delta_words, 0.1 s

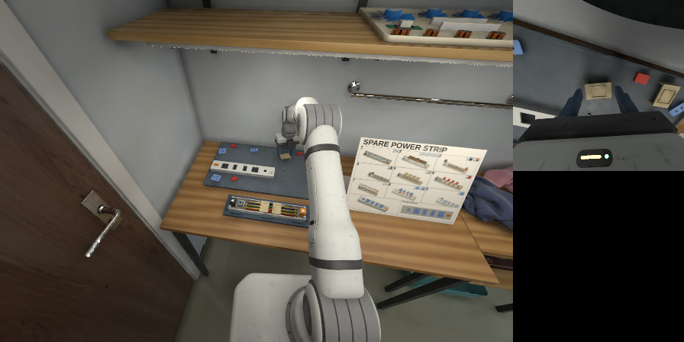R 147 687 741, 0 100 0, 98 0 21, 61. Base. Camera 726, 0 74 67, 100 0 0

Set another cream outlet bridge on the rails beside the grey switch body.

R down 7
